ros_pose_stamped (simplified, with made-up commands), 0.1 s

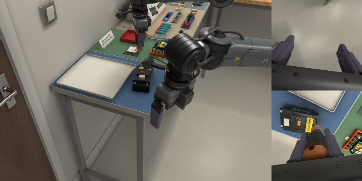R 440 -376 183, 0 0 -100, -5 -100 0, 34. L 500 146 250, 5 -14 -99, -89 -46 2, 94. Base. Camera 704 599 742, -18 -74 -64, -97 25 -1
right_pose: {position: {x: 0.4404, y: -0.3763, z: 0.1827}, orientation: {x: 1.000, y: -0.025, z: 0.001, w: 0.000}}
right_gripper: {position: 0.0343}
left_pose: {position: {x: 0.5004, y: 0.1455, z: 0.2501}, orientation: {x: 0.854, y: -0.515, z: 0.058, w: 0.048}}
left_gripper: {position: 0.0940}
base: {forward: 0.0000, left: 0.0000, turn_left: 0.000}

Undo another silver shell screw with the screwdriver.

right_pose: {position: {x: 0.4397, y: -0.3765, z: 0.1816}, orientation: {x: 1.000, y: 0.018, z: 0.000, w: 0.001}}
right_gripper: {position: 0.0000}
left_pose: {position: {x: 0.5000, y: 0.1455, z: 0.2500}, orientation: {x: 0.854, y: -0.515, z: 0.058, w: 0.049}}
base: {forward: 0.0001, left: 0.0001, turn_left: 0.000}
